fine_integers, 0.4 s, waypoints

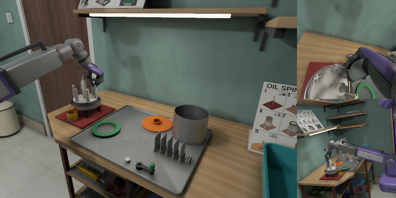R 771 38 167, -6 19 -98, 90 -42 -14, 0, tips 16 39 122, 23 53 121, 5 54 121, -9 31 78, -18 32 70. Base. Camera 193 -738 484, 75 53 -39, 59 -81 3
77135,3784,16749,-24924,-15694,-807,0,1554,3912,12198,2254,5288,12060,521,5411,12102,-864,3114,7835,-1842,3179,7032,0,0,0

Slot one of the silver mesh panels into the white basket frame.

77141,3792,16763,-24919,-15703,-808,1728,1338,3074,12144,2177,6113,12256,451,6169,12230,-873,3147,7874,-1811,3203,7082,0,18,-3
